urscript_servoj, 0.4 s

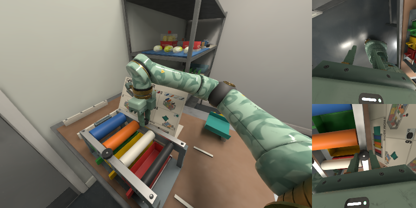R joints 101 35 -72 102 -138 136 164, 501 -154 172, 0 0 -100, 53 -84 -1, 30. L joints 135 67 -94 114 -120 138 -5, 420 326 260, -1 0 -100, -4 -100 0, 44. Torso joints 235. Base. Head -28 33. Camera 190 -42 469, 74 -39 -55, -47 -88 0
servoj([1.7677, 0.6124, -1.2614, 1.7850, -2.4077, 2.3710, 2.8662]) # right
rq_move(186) # right
servoj([2.3481, 1.1658, -1.6446, 1.9847, -2.0886, 2.4040, -0.0823]) # left
rq_move(153) # left
set_torso([0.235])
set_base([0.000, 0.000, 0.0000])
set_head([-0.4881, 0.5776])

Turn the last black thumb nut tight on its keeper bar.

servoj([1.7740, 0.6152, -1.2716, 1.7843, -2.3951, 2.3581, 2.8191]) # right
rq_move(191) # right
servoj([2.3477, 1.1648, -1.6446, 1.9843, -2.0886, 2.4038, -0.0818]) # left
set_base([0.000, 0.000, 0.0003])
set_head([-0.4871, 0.5776])
